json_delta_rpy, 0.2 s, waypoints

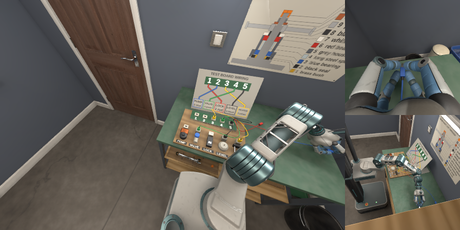R 541 -576 75, -14 -83 -53, -63 49 -60, 21, tips 0 -19 156, 17 0 155, 0 21 157, -20 0 157. Base. Head 20 52. Camera 11 188 705, 58 21 -79, 33 -94 0

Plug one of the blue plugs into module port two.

{"arm": {"position": {"x": -7.7, "y": 6.7, "z": 11.8}, "rotation": {"roll": 0.1, "pitch": 1.1, "yaw": 0.5}, "grip": 0.04, "thumb": {"thumb_x": 0.0, "thumb_y": 0.2, "thumb_z": -0.1}, "index": {"index_x": 0.2, "index_y": 0.0, "index_z": -0.6}, "middle": {"middle_x": 0.0, "middle_y": -5.3, "middle_z": -2.1}, "ring": {"ring_x": 5.6, "ring_y": 0.0, "ring_z": -2.7}}}
